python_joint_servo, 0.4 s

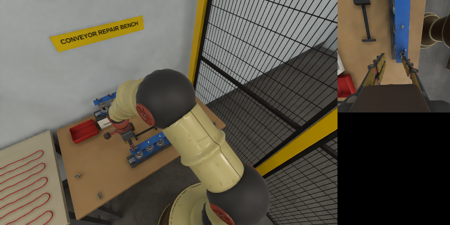R joints -29 11 35 96 0 39 104, 486 253 151, -1 -1 -100, -96 -27 1, 51. Torso joints 272. Base. Camera 45 173 937, 59 -19 -78, -30 -95 0
arm.servo_j([-0.506, 0.188, 0.617, 1.667, -0.007, 0.677, 1.811])
arm.gripper.move(0.051)
torso.move(0.272)
base.move(0.000, 0.000, 0.000)

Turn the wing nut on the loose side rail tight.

arm.servo_j([-0.450, 0.102, 0.646, 1.766, 0.005, 0.624, 1.749])
arm.gripper.move(0.050)
